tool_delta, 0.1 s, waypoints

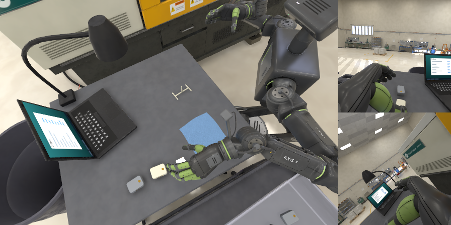R 174 459 650, -53 10 -84, -83 -24 50, 96, tips 15 -12 123, 21 106 124, 4 106 125, -13 107 122, -28 104 102. L -26 534 108, -75 62 21, 53 39 75, 76, tips 15 -1 124, 21 -92 126, 4 -92 125, -12 -93 122, -27 -94 108. Camera 1746, -9 89 45, 99 11 0

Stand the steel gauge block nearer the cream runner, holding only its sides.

R500500500500500500500 L451495504476507500500t500500501i500500500m500500500r500500500l500500500
